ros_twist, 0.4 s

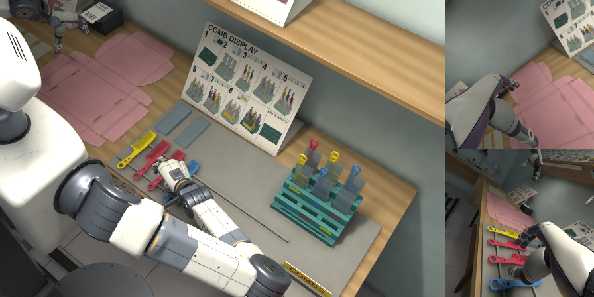R 350 -73 101, 12 43 -89, 38 81 45, 44, tips 15 17 125, 24 76 126, 7 76 125, -10 40 66, -21 39 60. L 468 391 294, 0 0 -100, -100 0 0, 96, tips 15 12 123, 21 -106 124, 4 -106 125, -13 -107 122, -28 -104 102. Camera -146 -618 1272, 48 33 -81, 61 -79 4

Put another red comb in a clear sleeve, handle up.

right_twist: {linear: {x: -0.021, y: 0.091, z: -0.097}, angular: {x: -0.79, y: 0.06, z: 0.89}}
right_gripper: {position: 0.044}
right_thumb: {thumb_x: 0.000, thumb_y: 0.000, thumb_z: 0.000}
right_index: {index_x: 0.000, index_y: 0.000, index_z: 0.000}
right_middle: {middle_x: 0.000, middle_y: 0.000, middle_z: 0.000}
right_ring: {ring_x: 0.000, ring_y: 0.000, ring_z: 0.000}
right_little: {little_x: 0.000, little_y: 0.000, little_z: 0.000}
left_twist: {linear: {x: 0.000, y: 0.000, z: 0.000}, angular: {x: 0.00, y: 0.00, z: 0.00}}
left_gripper: {position: 0.096}
left_thumb: {thumb_x: 0.000, thumb_y: 0.000, thumb_z: 0.000}
left_index: {index_x: 0.000, index_y: 0.000, index_z: 0.000}
left_middle: {middle_x: 0.000, middle_y: 0.000, middle_z: 0.000}
left_ring: {ring_x: 0.000, ring_y: 0.000, ring_z: 0.000}
left_little: {little_x: 0.000, little_y: 0.000, little_z: 0.000}
